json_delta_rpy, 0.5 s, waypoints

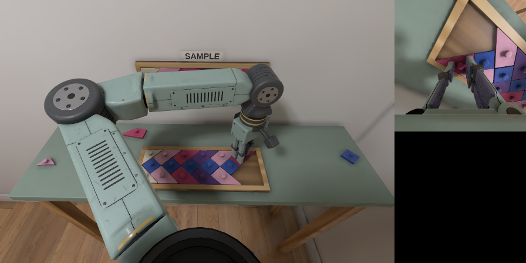R 585 -127 34, 0 0 -100, -58 82 0, 24. Base. Camera 235 2 511, 67 2 -74, 3 -100 0

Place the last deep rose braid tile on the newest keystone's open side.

{"arm": {"position": {"x": 7.6, "y": 33.0, "z": 30.8}, "rotation": {"roll": 0.1, "pitch": 0.0, "yaw": -0.6}}}
